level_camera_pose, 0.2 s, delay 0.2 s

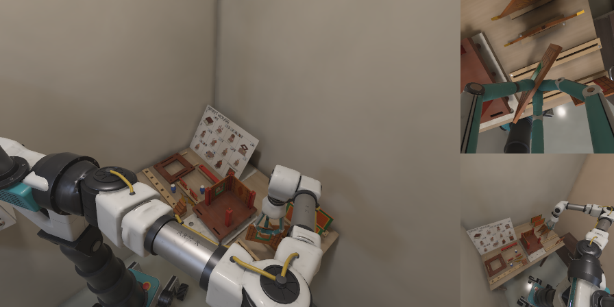R 184 800 431, 0 100 1, -18 1 -98, 1, tips 0 -10 199, 5 3 199, -4 3 199. Base. Camera 1037, 5 69 72, 100 -7 0
R546700358500600501482501402001t500500500i500500500m500500500 B500500500

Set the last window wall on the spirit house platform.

R534684379499600502536503407000t500510497i488493495m512492494
